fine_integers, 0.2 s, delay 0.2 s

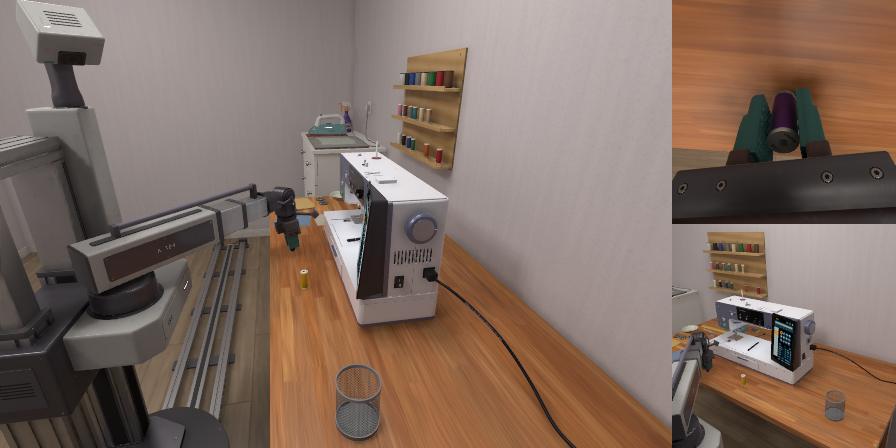R 457 401 32, 13 4 -99, 27 -96 0, 23. Base. Camera 436 -775 585, 14 91 -38, 99 -15 0
45747,40072,3233,-30868,-4271,-2153,2299,0,0,0

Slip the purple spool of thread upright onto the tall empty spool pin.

45746,40072,3432,-30869,-4270,-2155,1484,-3,0,2
